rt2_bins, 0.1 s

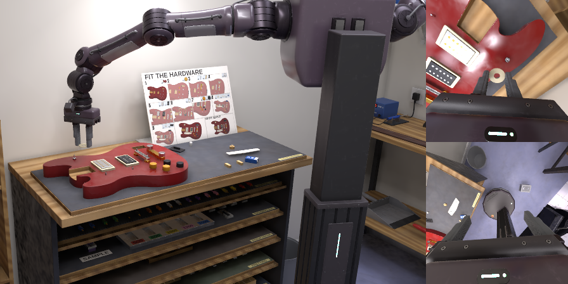R 305 -190 439, 0 1 -100, -51 -86 -1, 110. L 263 751 113, 0 -2 -100, 49 87 -2, 32. Base. Camera -1466 696 714, 92 -21 -32, -20 -98 5

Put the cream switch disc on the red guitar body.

0 128 128 128 128 128 128 0 129 134 123 128 128 130 192 128 128 128
